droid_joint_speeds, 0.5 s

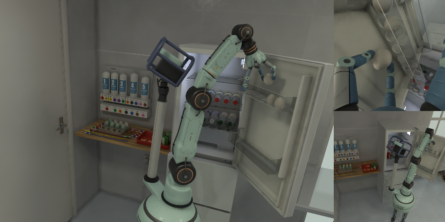R joints 16 -3 35 0 108 -123, 349 -95 738, 56 -19 -80, -19 92 -35, 95, tips 0 -45 147, 97 56 127, -6 7 148. Torso joints 317. Base. Camera -633 -905 925, 47 83 -31, 88 -47 7

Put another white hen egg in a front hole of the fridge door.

[-0.04, 0.04, 0.20, -0.01, 0.12, 0.01, 0.44, 0.000, 0.000, 0.000, 0.000, 0.000, 0.000, 0.000, 0.000, 0.000, 0.000, 0.000, -0.001, -0.001]
